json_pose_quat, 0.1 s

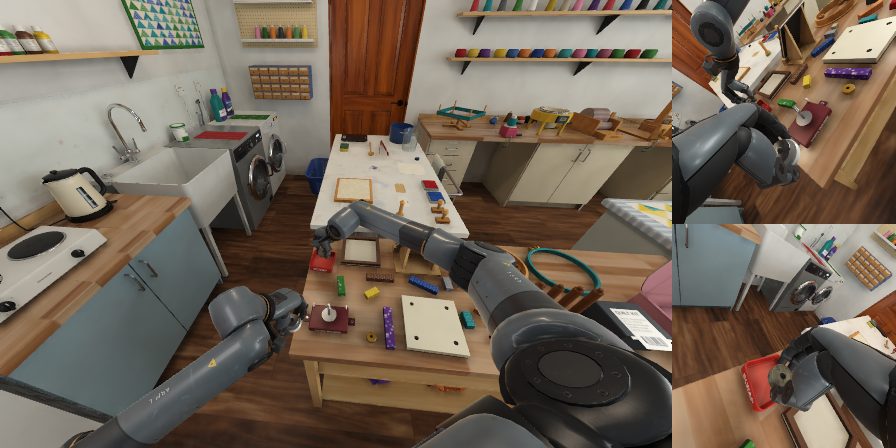R 684 -212 92, -1 1 -100, 99 11 -1, 31, tips 17 24 123, 26 71 125, 6 70 124, -14 43 56. L 445 -41 123, -1 0 -100, -62 79 0, 38, tips 17 -18 124, 26 -73 125, 6 -72 125, -13 -42 57. Base. Camera 130 -33 690, 72 -30 -63, -38 -92 0
{"right": {"position": [0.684, -0.212, 0.092], "rotation": [0.008, -0.667, -0.745, 0.001], "gripper": 0.031, "thumb": [0.017, 0.024, 0.123], "index": [0.026, 0.071, 0.125], "middle": [0.006, 0.070, 0.124], "ring": [-0.014, 0.043, 0.056]}, "left": {"position": [0.445, -0.041, 0.123], "rotation": [0.003, 0.327, -0.945, -0.001], "gripper": 0.038, "thumb": [0.017, -0.018, 0.124], "index": [0.026, -0.073, 0.125], "middle": [0.006, -0.072, 0.125], "ring": [-0.013, -0.042, 0.057]}, "base": [0.000, 0.000, 0.000]}

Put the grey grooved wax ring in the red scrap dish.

{"right": {"position": [0.692, -0.215, 0.066], "rotation": [0.004, -0.667, -0.745, -0.001], "gripper": 0.016, "thumb": [0.018, 0.035, 0.121], "index": [0.026, 0.065, 0.123], "middle": [0.006, 0.065, 0.123], "ring": [-0.013, 0.042, 0.057]}, "left": {"gripper": 0.023, "thumb": [0.018, -0.032, 0.122], "index": [0.025, -0.066, 0.124], "middle": [0.006, -0.066, 0.123], "ring": [-0.013, -0.041, 0.057]}}
